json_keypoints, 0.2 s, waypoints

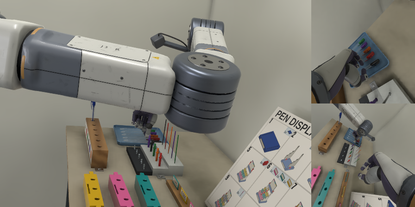R 577 -55 1003, 0 0 -100, 52 86 0, 3, tips 15 34 124, 16 60 125, 6 44 74, -10 40 66, -21 39 60. L 670 281 802, -11 -7 -99, -34 -93 11, 3, tips 18 -34 106, 18 -60 108, 6 -43 74, -10 -40 66, -21 -39 60. Camera 12 -866 1245, 50 84 -23, 87 -48 13
{"right": {"points": [577.5, -55.4, 1122.8, 571.4, -65.2, 1002.8, 583.1, -45.8, 1002.8], "thumb": [15.2, 34.0, 124.4], "index": [15.6, 59.9, 125.3], "middle": [6.1, 43.5, 74.0], "ring": [-10.0, 40.0, 66.0], "little": [-21.3, 38.6, 59.7]}, "left": {"points": [683.8, 289.7, 921.3, 666.2, 270.5, 803.6, 674.2, 292.0, 801.2], "thumb": [17.6, -33.6, 106.2], "index": [18.1, -59.9, 107.6], "middle": [6.2, -43.4, 74.0], "ring": [-9.7, -40.3, 66.2], "little": [-21.2, -39.3, 59.9]}}

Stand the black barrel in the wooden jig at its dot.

{"right": {"points": [577.7, -56.1, 1122.8, 571.4, -65.8, 1002.8, 583.7, -46.0, 1002.8], "thumb": [15.0, 33.2, 123.7], "index": [15.4, 60.5, 125.4], "middle": [6.0, 43.4, 73.9], "ring": [-10.0, 40.0, 66.1], "little": [-21.0, 38.6, 59.8]}, "left": {"points": [683.8, 289.8, 909.3, 666.0, 270.4, 791.7, 674.2, 292.4, 789.2], "thumb": [17.4, -33.6, 106.0], "index": [17.6, -60.1, 107.6], "middle": [6.2, -43.4, 74.1], "little": [-21.0, -38.9, 59.7]}}
